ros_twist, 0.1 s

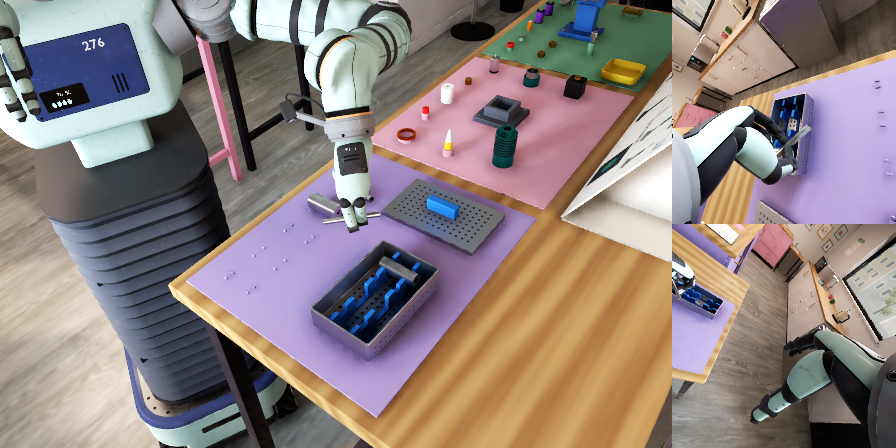R 403 -38 322, 0 0 -100, 100 0 0, 81, tips 13 -10 103, 18 89 104, 3 89 105. L 534 273 88, -9 7 -99, -94 33 11, 0, tips 15 -30 90, 16 -46 91, 5 -37 55. Base. Camera 1023 58 571, -69 27 -67, 43 90 -8

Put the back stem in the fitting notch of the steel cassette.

right_twist: {linear: {x: 0.000, y: 0.000, z: 0.000}, angular: {x: 0.00, y: 0.00, z: 0.00}}
right_gripper: {position: 0.081}
right_thumb: {thumb_x: 0.000, thumb_y: 0.000, thumb_z: 0.000}
right_index: {index_x: 0.000, index_y: 0.000, index_z: 0.000}
right_middle: {middle_x: 0.000, middle_y: 0.000, middle_z: 0.000}
left_twist: {linear: {x: 0.111, y: 0.017, z: -0.001}, angular: {x: 0.16, y: 0.20, z: -1.18}}
left_gripper: {position: 0.000}
left_thumb: {thumb_x: 0.000, thumb_y: 0.000, thumb_z: 0.000}
left_index: {index_x: 0.000, index_y: 0.000, index_z: 0.000}
left_middle: {middle_x: 0.000, middle_y: 0.000, middle_z: 0.000}
cmd_vel: {linear: {x: 0.000, y: 0.000}, angular: {z: 0.00}}
